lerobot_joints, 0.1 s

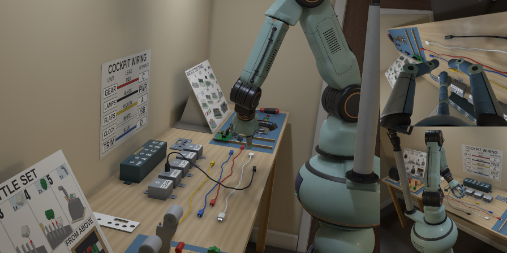R joints -28 20 137 -49 53 16, 294 -3 139, 2 -65 -76, 58 62 -52, 22, tips 0 -19 147, 17 10 147, -17 10 147. Torso joints 319. Base. Camera 95 1558 636, 24 -93 -29, -96 -27 7
{"j1.pos": -28.4, "j2.pos": 20.2, "j3.pos": 136.6, "j4.pos": -49.1, "j5.pos": 53.2, "j6.pos": 16.2, "grip.pos": 16, "thumb_x.pos": 0.0, "thumb_y.pos": -19.0, "thumb_z.pos": 146.6, "index_x.pos": 16.6, "index_y.pos": 9.7, "index_z.pos": 146.7, "middle_x.pos": -16.9, "middle_y.pos": 9.9, "middle_z.pos": 146.8, "t1.pos": 318.5, "forward.pos": 0.0, "left.pos": 0.0, "turn_left.pos": 0.0}

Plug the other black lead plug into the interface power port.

{"j1.pos": -28.9, "j2.pos": 22.5, "j3.pos": 138.1, "j4.pos": -51.4, "j5.pos": 53.1, "j6.pos": 11.3, "grip.pos": 16, "thumb_x.pos": 0.0, "thumb_y.pos": -19.7, "thumb_z.pos": 146.9, "index_x.pos": 17.4, "index_y.pos": 9.5, "index_z.pos": 146.8, "middle_x.pos": -16.6, "middle_y.pos": 9.8, "middle_z.pos": 146.6, "t1.pos": 318.5, "forward.pos": -0.1, "left.pos": 0.0, "turn_left.pos": 0.0}
